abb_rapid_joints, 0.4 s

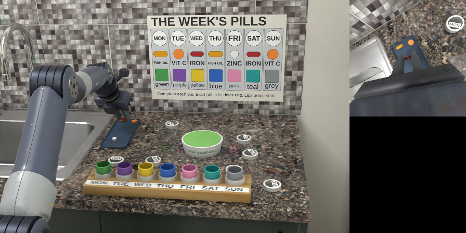R joints -3 56 43 -9 48 -163, 796 17 903, 56 -9 -82, -16 -99 0, 21. Torso joints 383. Base. Camera -657 -502 1535, 90 21 -39, 21 -98 -4
MoveAbsJ [-3.4,55.6,43.0,-9.3,47.8,-163.1], vmax, fine, tool0;
g_MoveTo 21.3;
Set_torso [382.7];
Set_base [0.0,0.0,0.0];

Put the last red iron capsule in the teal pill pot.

MoveAbsJ [1.0,43.9,58.4,-13.5,45.4,-156.2], vmax, fine, tool0;
g_MoveTo 0.4;
Set_base [0.1,-0.2,0.0];
